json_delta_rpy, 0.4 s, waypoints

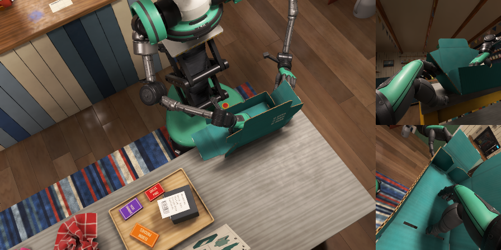R 502 -41 876, 6 1 -100, 14 99 2, 89, tips 15 -5 124, 21 99 125, 4 99 126, -12 99 122, -28 99 105. L 448 194 898, 59 -73 -33, -51 -2 -86, 62, tips 15 -8 125, 20 -85 126, 4 -85 125, -12 -86 122, -27 -88 110. Base. Camera 1086 -487 2395, -43 15 -89, 49 87 -9

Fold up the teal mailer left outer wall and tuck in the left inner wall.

{"right": {"position": {"x": -2.1, "y": -3.1, "z": -14.7}, "rotation": {"roll": -0.9, "pitch": 1.0, "yaw": 0.2}, "grip": 0.89, "thumb": {"thumb_x": 0.5, "thumb_y": 2.8, "thumb_z": 0.9}, "middle": {"middle_x": 1.7, "middle_y": -2.1, "middle_z": 1.6}, "ring": {"ring_x": 0.0, "ring_y": -0.2, "ring_z": -0.1}, "little": {"little_x": 0.1, "little_y": -0.1, "little_z": 0.0}}, "left": {"position": {"x": 12.4, "y": -9.5, "z": 36.9}, "rotation": {"roll": 16.2, "pitch": 3.0, "yaw": -17.4}, "grip": 0.66, "index": {"index_x": 0.1, "index_y": -3.7, "index_z": -1.0}, "middle": {"middle_x": 0.0, "middle_y": -0.2, "middle_z": 0.0}, "ring": {"ring_x": 0.0, "ring_y": -0.1, "ring_z": 0.0}}}
